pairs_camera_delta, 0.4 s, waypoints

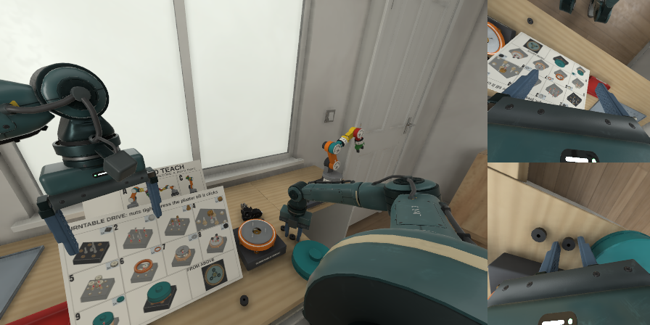R 196 292 717, 0 91 41, 88 19 -43, 35. L -210 106 302, 0 91 40, -74 27 -62, 110. Base. Camera 575, 0 -91 -40

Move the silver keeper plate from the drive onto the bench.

R: position x=-14 y=-66 z=-37 rotation rx=+0.0 ry=+3.2 rz=+1.4 grip=+20 | L: position x=+0 y=+0 z=+0
